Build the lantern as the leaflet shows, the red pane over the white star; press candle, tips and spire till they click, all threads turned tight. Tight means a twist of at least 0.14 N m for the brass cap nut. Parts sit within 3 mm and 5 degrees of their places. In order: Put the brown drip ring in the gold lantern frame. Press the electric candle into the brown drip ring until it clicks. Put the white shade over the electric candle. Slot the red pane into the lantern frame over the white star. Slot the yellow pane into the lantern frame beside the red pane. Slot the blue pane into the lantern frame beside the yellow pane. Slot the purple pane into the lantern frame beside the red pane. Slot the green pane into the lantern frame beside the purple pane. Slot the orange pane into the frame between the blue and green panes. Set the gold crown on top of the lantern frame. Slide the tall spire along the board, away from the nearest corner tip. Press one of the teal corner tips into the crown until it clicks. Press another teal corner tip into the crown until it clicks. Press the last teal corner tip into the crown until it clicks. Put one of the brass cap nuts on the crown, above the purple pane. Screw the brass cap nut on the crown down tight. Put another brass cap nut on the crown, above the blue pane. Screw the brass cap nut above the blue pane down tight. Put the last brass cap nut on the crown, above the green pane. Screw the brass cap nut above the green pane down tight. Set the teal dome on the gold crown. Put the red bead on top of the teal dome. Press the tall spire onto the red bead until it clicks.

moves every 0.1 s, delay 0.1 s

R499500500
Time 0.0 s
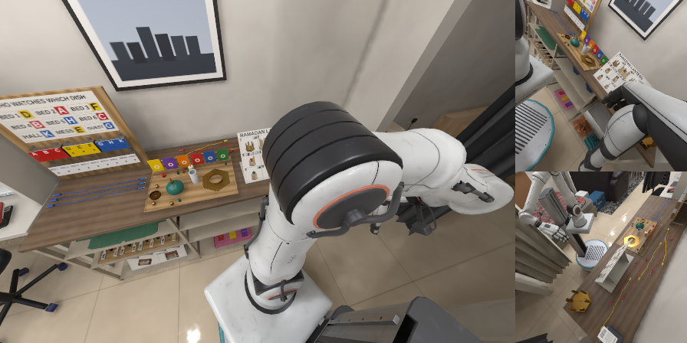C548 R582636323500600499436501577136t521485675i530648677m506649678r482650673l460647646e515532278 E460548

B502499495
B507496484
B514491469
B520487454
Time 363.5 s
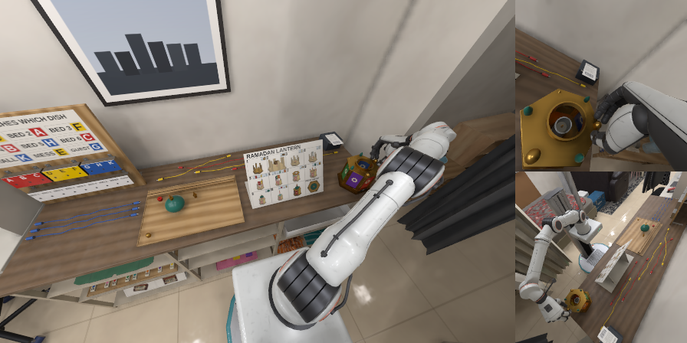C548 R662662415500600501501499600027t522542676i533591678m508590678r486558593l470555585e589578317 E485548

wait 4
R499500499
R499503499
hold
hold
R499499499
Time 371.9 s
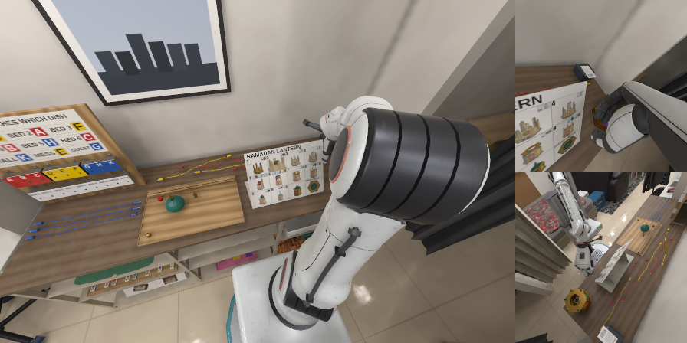C548 R580640395502600502572498569026t521543677i534590678m509590678r486557594l469555584e533533279 E485548

R438496485498501502500
R437497485498501502500
R436498485498501502500
R437499485498501502500
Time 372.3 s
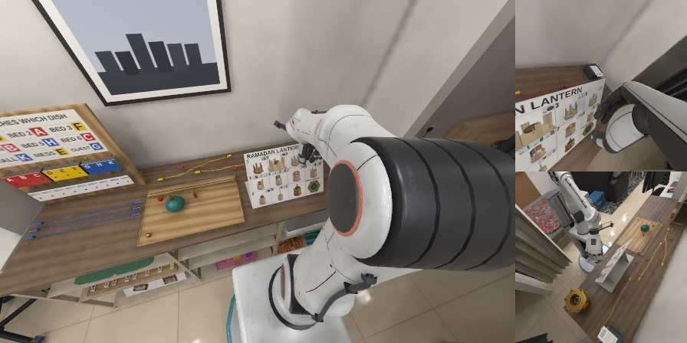C548 R553638389502600502573497568026t521543677i534590678m509590678r486557594l469555584e529532268 E485548

R437500485498501502500
R437501486
R437503486498501502500
R437504486
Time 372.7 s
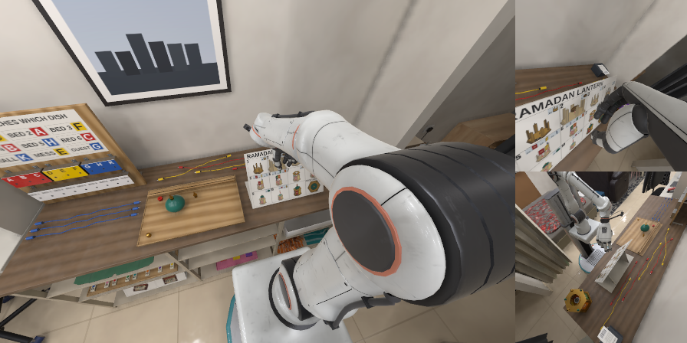C548 R526638383502600502575497566026t521543677i534590678m509590678r486557594l469555584e530532265 E485548

R437505487498501501500
R437506487
R438507487498501502500
R437507487
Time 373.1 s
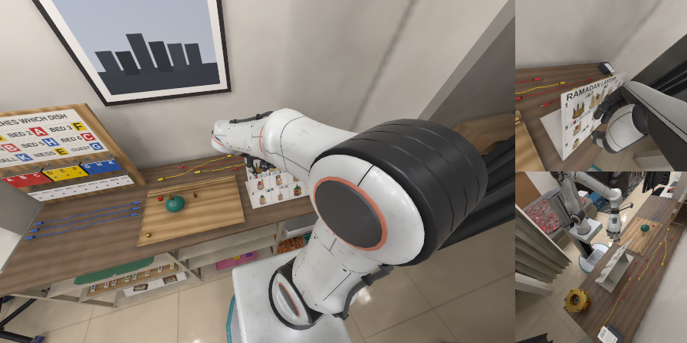C548 R499640377502600501576497565026t521543677i534590678m509590678r486557594l469555584e527532272 E485548

R437508487499501502500
R438508487499501502500
R437508487498501502500
R438507487498501501500
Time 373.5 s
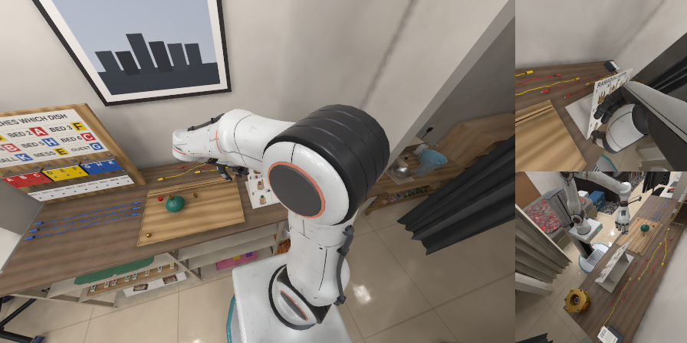C548 R471643371502600501577498563026t521543677i534590678m509590678r486557594l469555584e517534281 E485548

R437508487499501501500
R437508487499501502500
R438508487499501502500
R438509485499501502500
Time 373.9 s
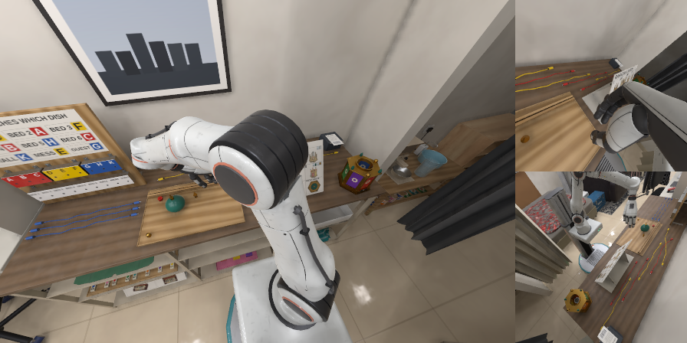C548 R444647366502600501579498562026t521543677i534590678m509590678r486557594l469555584e500539288 E485548

R440511484499501502500
R440515481499501502500
R443518478500501501500
R446522474500501501500
